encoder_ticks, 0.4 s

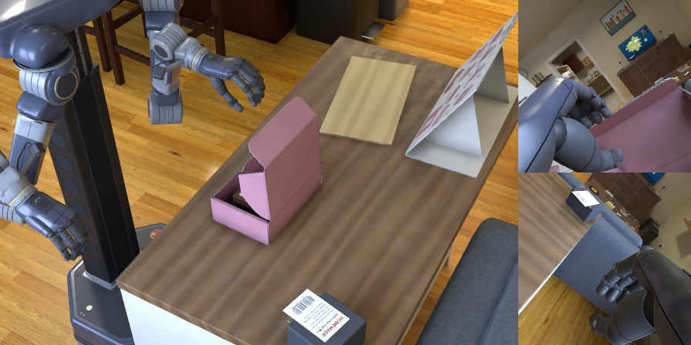R joints 94 40 -29 112 67 -106 -28, 327 -468 194, 17 2 -98, 98 9 17, 24, tips 15 28 124, 21 66 126, 4 66 125, -13 67 122, -27 69 109. L joints -62 29 15 125 -48 -80 15, 458 3 283, 64 -3 -77, -77 3 -64, 40, tips 15 -19 125, 21 -74 125, 4 -74 126, -13 -74 122, -28 -77 109. Torso joints 606. Base. Camera 1216 -1127 1320, -40 62 -68, 86 51 -4
3117,2504,1724,3324,2814,840,1733,24,15,28,124,21,66,126,4,66,125,-13,67,122,-27,69,109,1337,2380,2222,3472,1501,1139,2217,40,15,-19,125,21,-74,125,4,-74,126,-13,-74,122,-28,-77,109,606,0,0,2048

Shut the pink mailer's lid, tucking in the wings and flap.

3117,2504,1724,3326,2816,839,1735,24,15,27,124,21,67,126,4,67,125,-13,67,122,-27,69,109,1450,2711,2285,3223,1571,941,2044,41,15,-18,124,21,-74,125,4,-75,126,-13,-75,122,-28,-77,109,606,0,0,2048
